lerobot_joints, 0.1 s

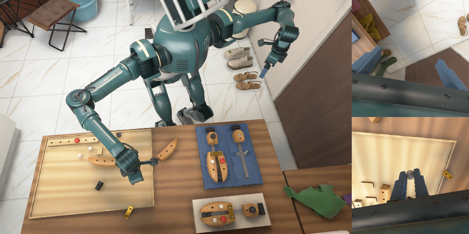R joints 108 77 -107 93 -86 91 -67, 430 -469 891, -1 0 -100, 99 -14 -1, 16. L joints 109 79 -85 127 -72 107 -107, 318 322 981, -1 0 -100, -39 92 0, 110. Torso joints 295. Base. Camera 666 -434 1756, -39 25 -89, 51 86 2
{"right_j1.pos": 108.1, "right_j2.pos": 76.9, "right_j3.pos": -106.5, "right_j4.pos": 92.5, "right_j5.pos": -86.0, "right_j6.pos": 91.4, "right_j7.pos": -66.9, "right_grip.pos": 14, "left_j1.pos": 109.2, "left_j2.pos": 79.3, "left_j3.pos": -85.0, "left_j4.pos": 127.0, "left_j5.pos": -71.9, "left_j6.pos": 106.8, "left_j7.pos": -106.6, "left_grip.pos": 100, "t1.pos": 295.1, "forward.pos": 0.0, "left.pos": 0.0, "turn_left.pos": 0.0}

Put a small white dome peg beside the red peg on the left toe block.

{"right_j1.pos": 105.7, "right_j2.pos": 69.2, "right_j3.pos": -105.0, "right_j4.pos": 93.4, "right_j5.pos": -84.4, "right_j6.pos": 89.5, "right_j7.pos": -65.6, "right_grip.pos": 0, "left_j1.pos": 109.2, "left_j2.pos": 79.4, "left_j3.pos": -85.0, "left_j4.pos": 126.9, "left_j5.pos": -71.9, "left_j6.pos": 106.8, "left_j7.pos": -106.6, "left_grip.pos": 100, "t1.pos": 295.2, "forward.pos": -0.1, "left.pos": -0.2, "turn_left.pos": 0.0}
